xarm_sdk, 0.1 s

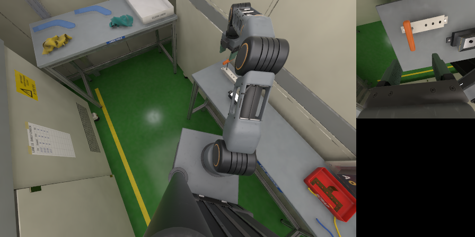R 634 33 170, -1 -13 -99, -74 -67 9, 70. Base. Camera -5 179 667, 35 8 -93, 22 -98 0
arm.set_servo_cartesian([634.1, 32.9, 169.9, 174.6, -4.8, -47.3])
arm.set_gripper_position(634)
base.move(0.0, 0.0, 0.0)

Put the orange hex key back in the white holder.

finish()
